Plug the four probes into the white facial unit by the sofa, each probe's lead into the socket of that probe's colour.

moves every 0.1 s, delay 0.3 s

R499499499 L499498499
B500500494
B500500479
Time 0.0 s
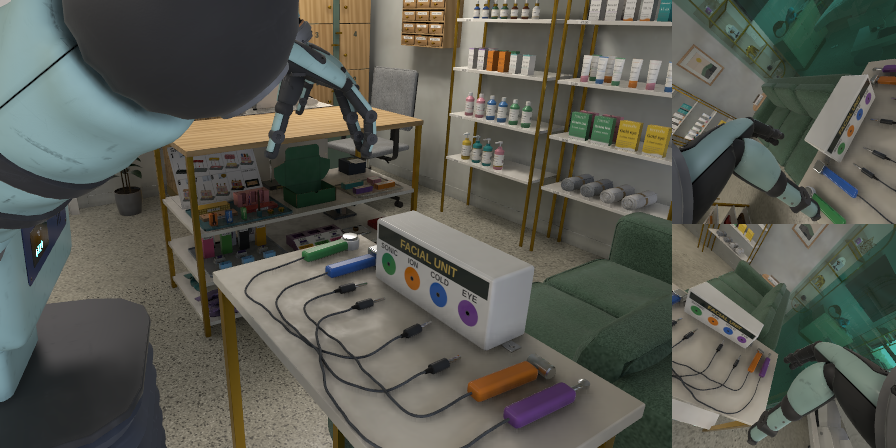C523 R496537384500600500596500526081t513490603i518589604m503590605e486502304 L497543480500600500404500474081t513510603i518411604m503411605e418530513

B500500461
B500500451
B500500451
B500500461
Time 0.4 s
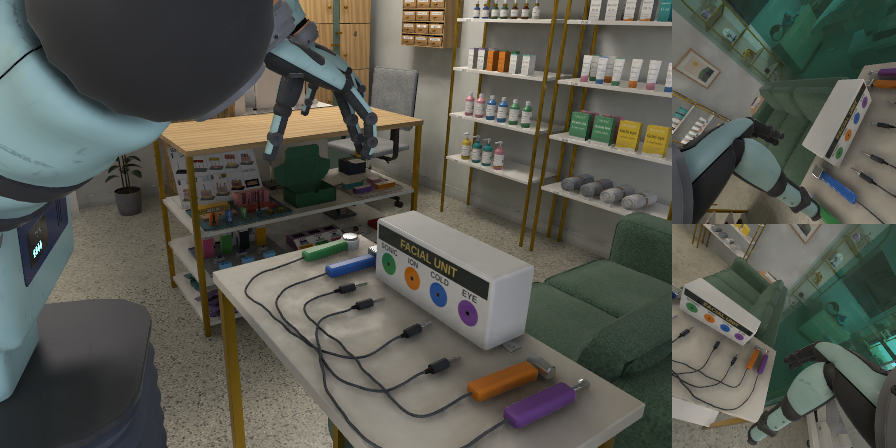C523 R496537380500600500598500522081t513490603i518589604m503590605e483502301 L501543476500600500402500478081t513510603i518411604m503411605e422530512

B500500479
hold
hold
hold
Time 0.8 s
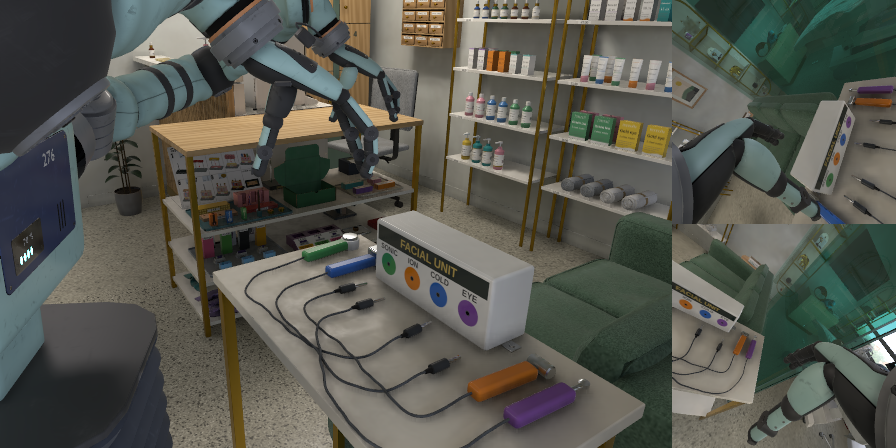C523 R495537365500600500600500509081t513490603i518589604m503590605e471502290 L513543461500600500400500491081t513510603i518411604m503411605e440530507

hold
hold
L503504491501503500500t500499500i500501500m500501500
L506511484501507499500t500494501i500506501m500507500
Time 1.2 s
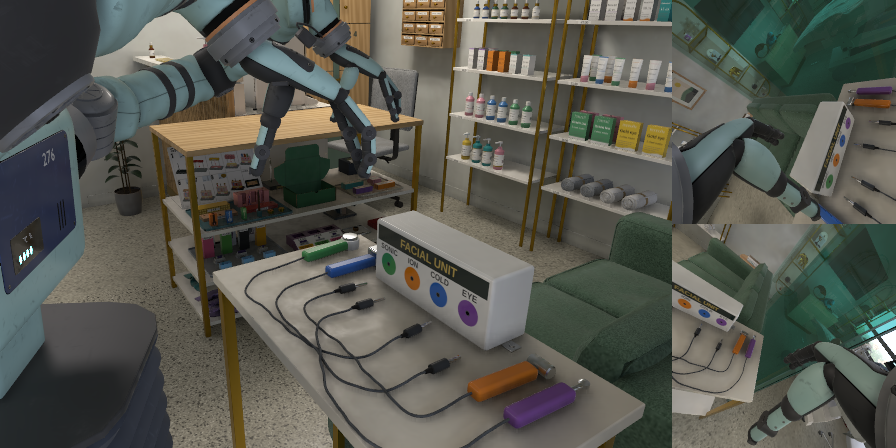C523 R495537366500600500600500509081t513490603i518589604m503590605e470502289 L513543461500600500400500491081t513510603i518411604m503411605e441530507

L510518477501511499500t500489501i500511501m500512500
L514523471501514499500t500485501i500514501m500512500
L516527466502515499500t500487500i500512500m500512500
L516529464502516499500t500499500i500501500m500501500
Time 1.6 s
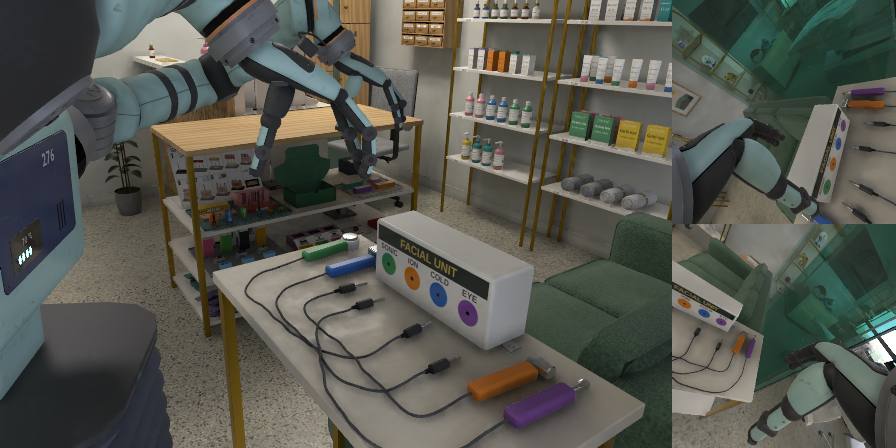C523 R495537366500600500600500509081t513490603i518589604m503590605e470502289 L515547457501600501400501498080t513507604i518415605m503415605e443532506

L516529464502517498500t500492500i500504500m500504500
L516529464502517498500t500496500m500504500
L516530465502517499500t500496500
L516530465501517498500t500498500i500501500m500501500e517529474
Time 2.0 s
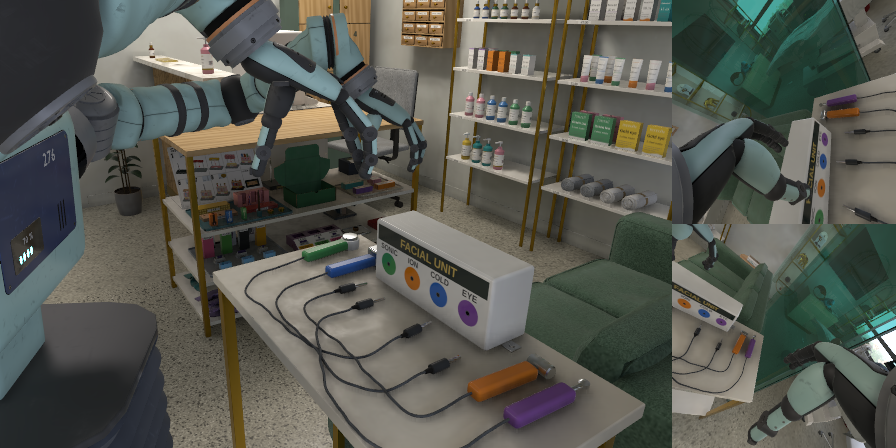C523 R495537366500600500600500509081t513490603i518589604m503590605e470502289 L523560442502600504402501522058t513496605i518426606m503425605e453542499

L516531467501517498500t500490499i500506499m500503499e515530472
L516533468502516498500t500498500i500501500m500501500
L514535470502516498500t500491499i500506500m500505500
L513537472502517498500t500505500i500498500m500500501
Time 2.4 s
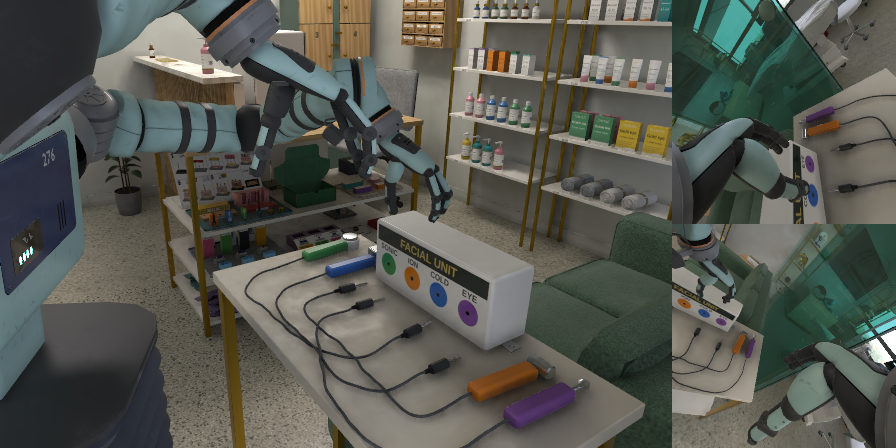C523 R495537366500600500600500509081t513490603i518589604m503590605e470502289 L531574427505600506412502547048t513490605i518430606m504429605e462554489

L511540476502517498500
L509542480501516498500m500499500
L505540487501515499500
L502536494502513499500
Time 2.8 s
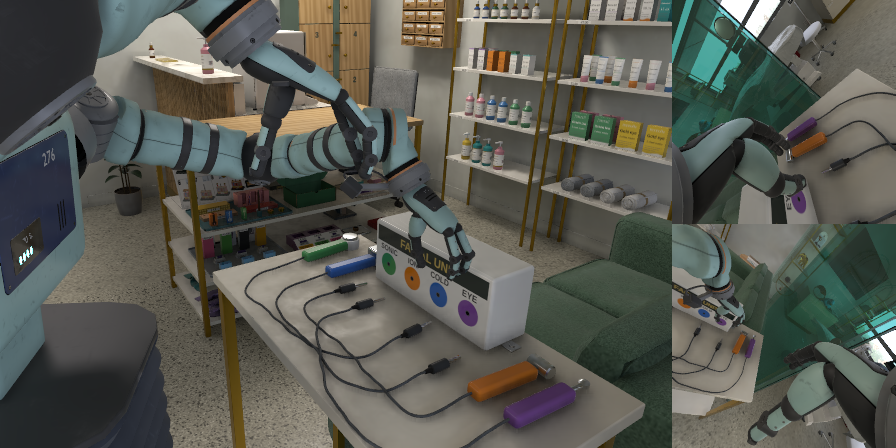C523 R495537366500600500600500509081t513490603i518589604m503590605e470502289 L538590414508599507427501568041t513486604i518433605m504432606e466565477

L500527498501510499500
L499518500500506499500
L499508500500503499500
hold
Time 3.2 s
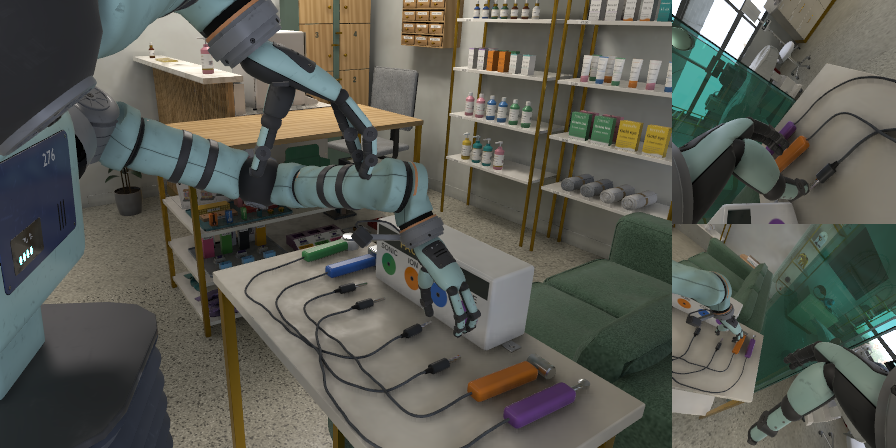C523 R495537365500600500600500509081t513490603i518589604m503590605e470502289 L540608409511599508443500582047t513490604i518431605m504431605e466573469

hold
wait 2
L498497501
hold
hold
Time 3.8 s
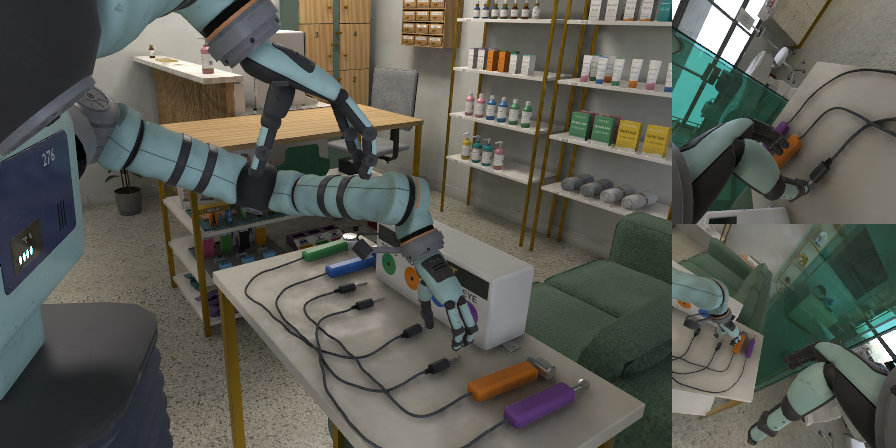C523 R495537365500600500600500509081t513490603i518589604m503590605e470502289 L540611408512599507446500584047t513490604i518431605m504431605e466576468

hold
L498507500t500494500i500505500m500505500
L497517501
L497525501i500505500m500505500
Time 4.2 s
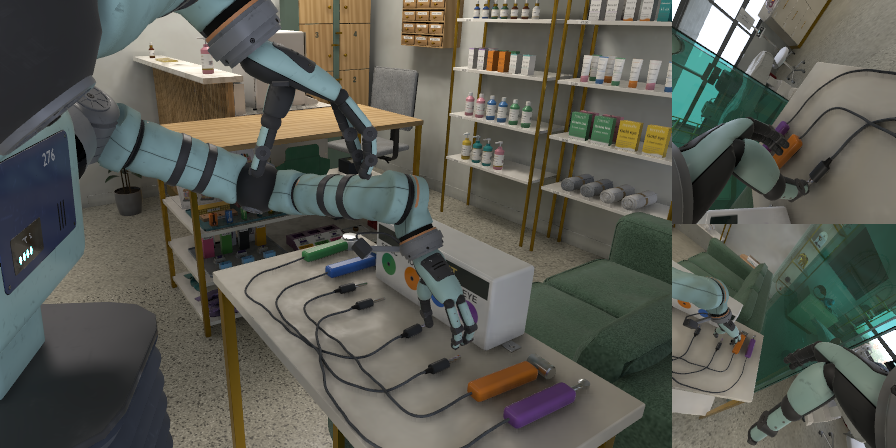C523 R495537366500600500600500509081t513490603i518589604m503590605e470502289 L540611409512599507446500584047t513490604i518431605m504431605e465576469

L498528500t500496500i500505500m500505500
L499523500t500496500i500505500m500505500
L498515500t500496500i500505500m500505500
L498507500t500496500i500505500m500505500
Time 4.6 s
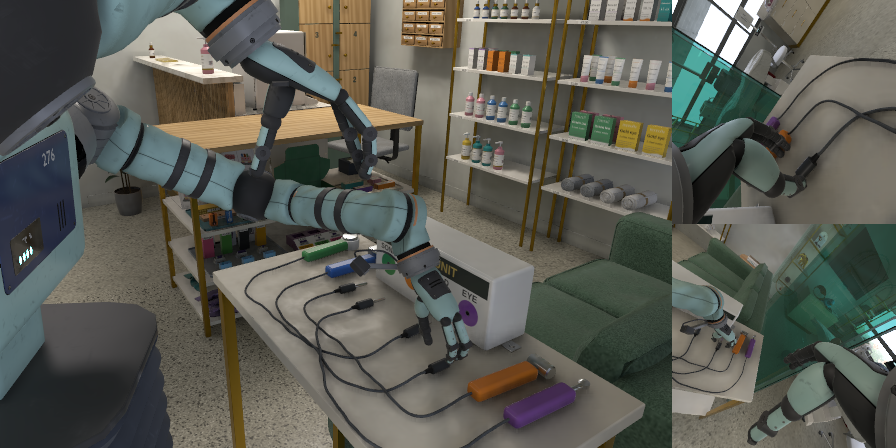C523 R495537366500600500600500509081t513490603i518589604m503590605e470502289 L539620409512599507446500584036t513485604i518436605m504437605e464579468

Lt500496500i500505500m500505500
Lt500496500i500505500m500505500
Lt500496500i500505500m500505500
Lt500496500i500505500m500505500
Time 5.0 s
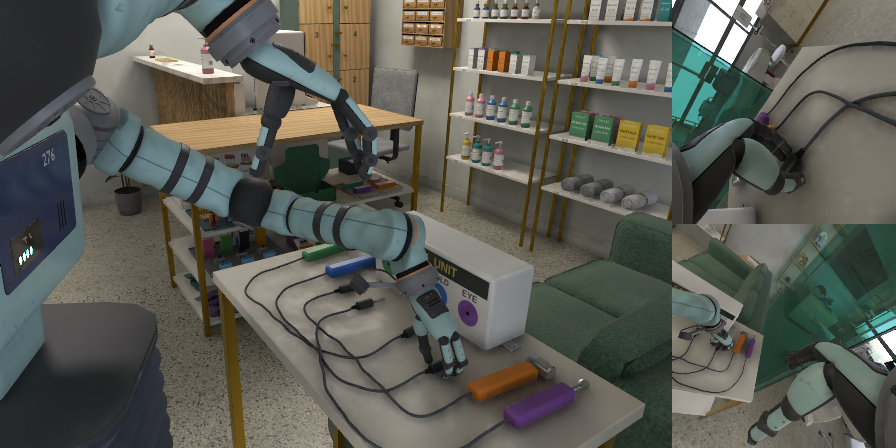C523 R495537365500600500600500509081t513490603i518589604m503590605e470502289 L539626409512599507446500584026t513481604i518441605m504443605e462582466

Lt500496500i500506500m500505500
Lt500496500i500506500m500505500
Lt499500500i500507500m500501500
L499500501i500507499
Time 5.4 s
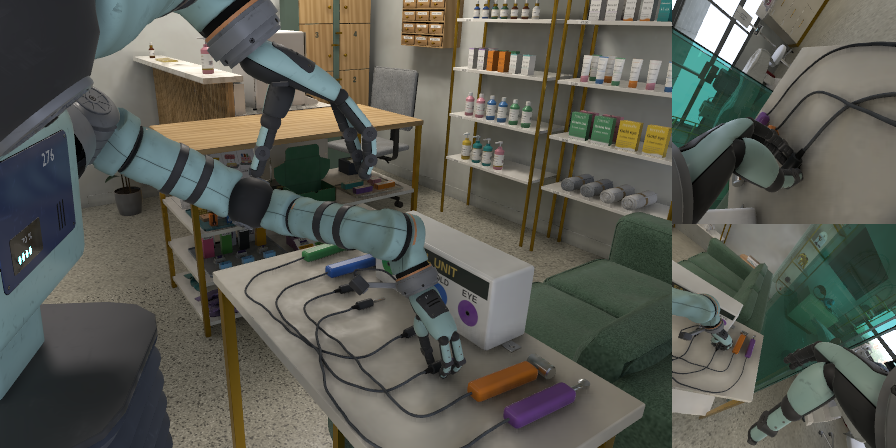C523 R495537365500600500600500509081t513490603i518589604m503590605e470502289 L539626409512599507446501584017t513476605i518446606m504449606e462582466

Lt500497499i500503499m500502499
Lt501488497i500506497m500505498
Lt502481494i500509496m500507497
Lt502478493i499512495m500507497
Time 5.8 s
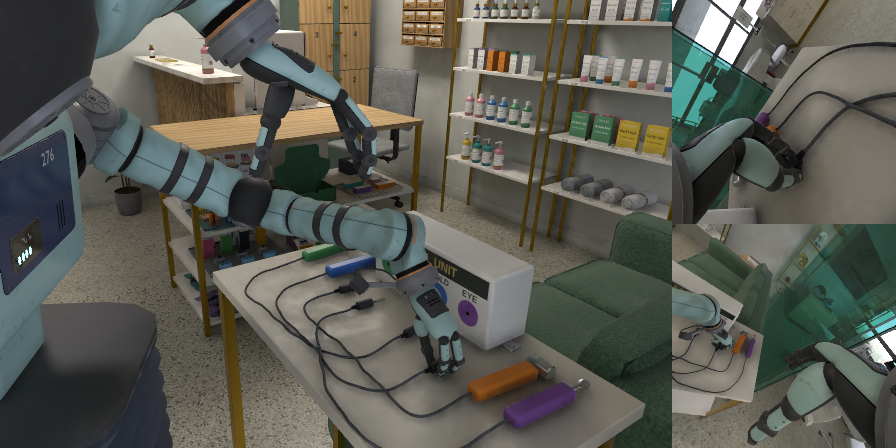C523 R495537365500600500600500509081t513490603i518589604m503590605e470502289 L539626409512599507446501584014t513477605i518451606m504450606e462582466

Lm500507497
L499498501t502480493
L499491502
L497483504
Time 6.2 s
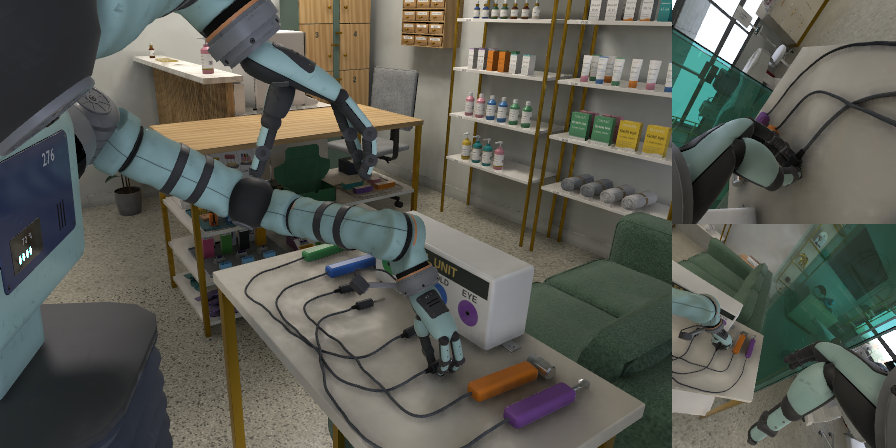C523 R495537365500600500600500509081t513490603i518589604m503590605e470502289 L539626409512599507446500584011t513474604i518451605m503451605e462582466

L492479515
L487479529
L482485539
L481490544
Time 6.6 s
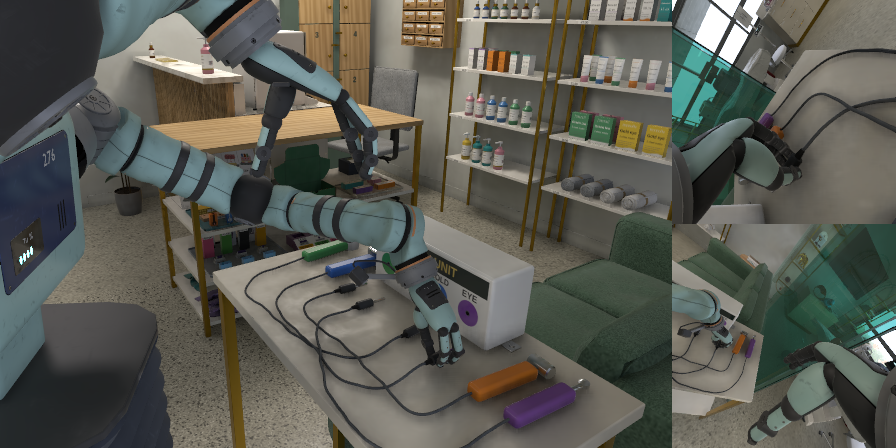C523 R495537365500600500600500509081t513490603i518589604m503590605e470502289 L539622410512599507446500584011t513474605i517451605m503451605e462581468

L487493543
L495495537
L503497525
L508498514
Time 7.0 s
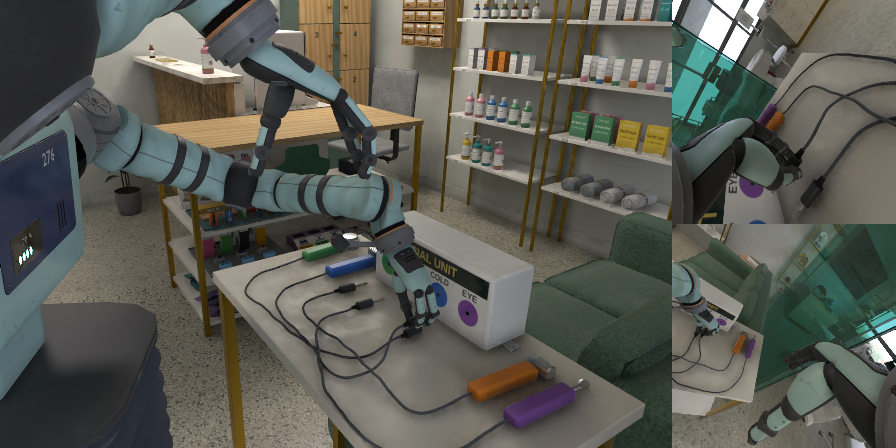C523 R495537366500600500600500509081t513490603i518589604m503590605e470502289 L532616428513599507446501584011t513474605i517451605m503451605e455579482

L506498506
hold
hold
hold
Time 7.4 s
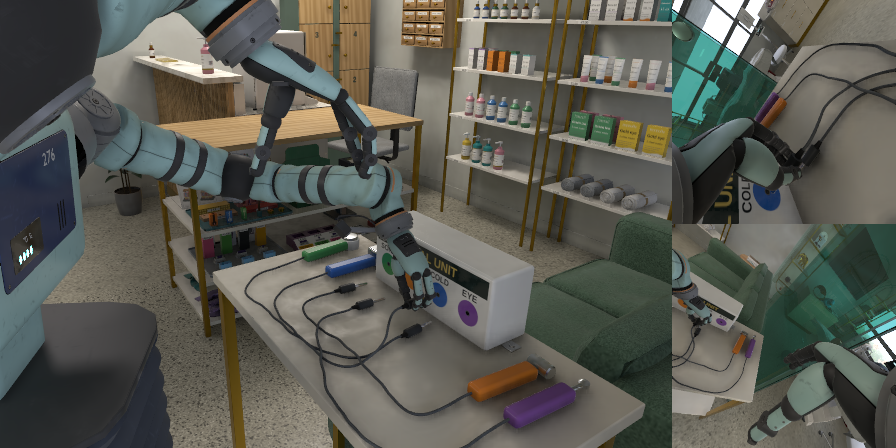C523 R495537366500600500600500509081t513490603i518589604m503590605e470502289 L534616437512599507446500584011t513474605i517451605m503451605e452577487

hold
hold
L499499498
hold
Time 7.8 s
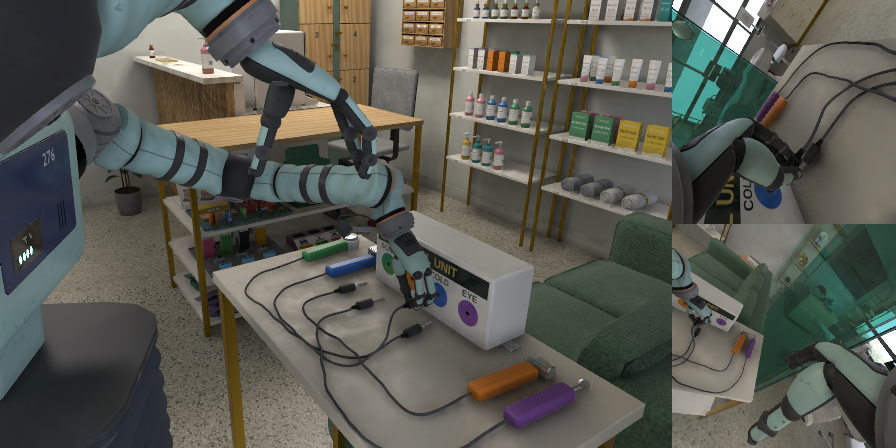C523 R495537366500600500600500509081t513490603i518589604m503590605e470502289 L534616438512599507446500584011t513474605i517451605m503451605e453577487

hold
L499498500
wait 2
L501498499
L502498498t500481493m501508497
L502498498
L501498499
